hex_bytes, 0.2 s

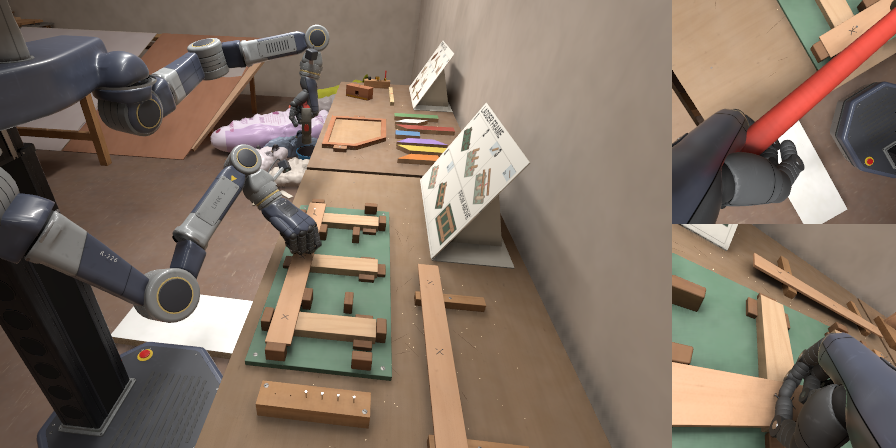R -56 537 695, 13 99 -7, 85 -14 -50, 0, tips 18 39 106, 19 51 107, 7 44 68, -10 42 60, -21 40 54. L -127 373 1098, -75 64 -17, -66 -73 17, 0, tips 34 -65 102, 21 -42 64, 5 -40 64, -10 -37 60, -22 -34 57. Base. Camera 573, 2 55 84, 100 -3 0

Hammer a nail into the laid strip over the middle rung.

7F67FD80A8027E38CAFFF800800800800800800800800800800800800800800800800800800800800800FFF800800800800800800800800800800800800800800800800800800
